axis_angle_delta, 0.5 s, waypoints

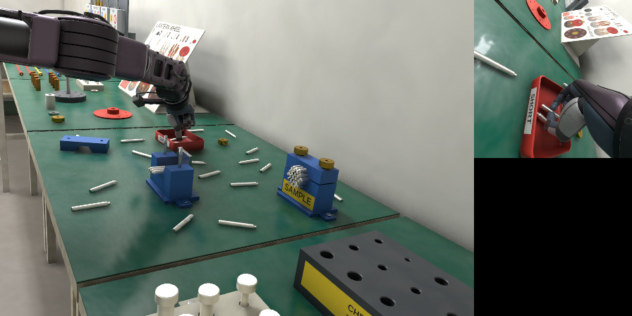R 639 -92 11, 22 -13 -97, 50 87 0, 0, tips 14 29 90, 16 44 92, 6 38 52, -9 37 46, -19 36 42. Base. Camera 159 -946 312, 58 75 -32, 81 -58 11

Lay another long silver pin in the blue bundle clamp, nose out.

position: 0.0 0.0 0.0; gripper: 1.0; thumb: 0.0 -0.5 0.0; index: -0.1 1.1 -0.1; middle: 0.0 -0.1 0.5; ring: 0.0 -0.1 0.4; little: 0.0 -0.1 0.4
